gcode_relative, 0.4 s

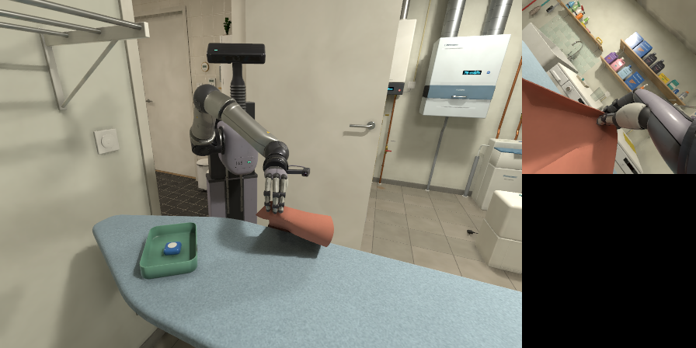R 669 -78 1021, 57 -27 -78, 71 -33 63, 0, tips 15 36 106, 17 48 107, 5 43 107, -10 38 102. Camera 1124 -288 1279, -88 33 -33, 34 94 1

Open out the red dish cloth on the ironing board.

G91 G1 X27.8 Y-30.8 Z-18.7 A-1.0 B-1.6 C-0.2 S0.0
